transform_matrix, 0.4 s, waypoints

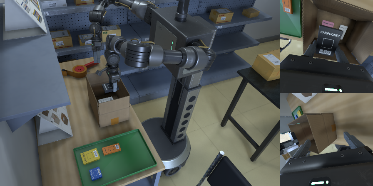R 464 -264 241, 21 55 -81, -4 -82 -57, 110. L 462 18 251, 0 0 -100, -4 -100 0, 59. Base. Camera 807 937 1123, -36 -63 -68, -89 45 6
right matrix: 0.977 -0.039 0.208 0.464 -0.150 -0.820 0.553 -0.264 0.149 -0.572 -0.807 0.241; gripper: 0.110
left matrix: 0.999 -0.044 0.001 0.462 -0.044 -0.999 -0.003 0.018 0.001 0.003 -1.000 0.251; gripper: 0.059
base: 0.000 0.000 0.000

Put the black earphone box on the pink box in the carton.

right matrix: 0.977 -0.040 0.207 0.464 -0.151 -0.819 0.554 -0.264 0.148 -0.573 -0.806 0.240
left matrix: 0.999 -0.044 0.001 0.463 -0.044 -0.999 -0.002 0.017 0.001 0.002 -1.000 0.099; gripper: 0.051
